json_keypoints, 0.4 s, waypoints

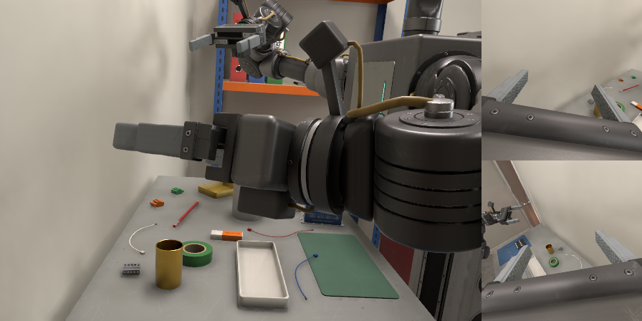R 435 -100 367, 51 81 -29, 84 -53 -1, 110. L 448 435 253, 82 -57 -7, -56 -79 -25, 110. Camera 408 795 325, -4 -97 -22, -100 3 6
{"right": {"points": [374.3, -196.9, 402.1, 380.5, -64.9, 367.8, 490.4, -134.5, 366.5]}, "left": {"points": [349.4, 503.2, 261.3, 411.3, 384.1, 236.4, 484.5, 486.3, 269.5]}}

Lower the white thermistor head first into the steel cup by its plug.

{"right": {"points": [374.5, -198.3, 401.9, 381.9, -66.4, 367.6, 491.1, -137.0, 366.3]}, "left": {"points": [358.4, 494.8, 261.6, 432.0, 392.2, 239.9, 482.6, 463.2, 262.2]}}
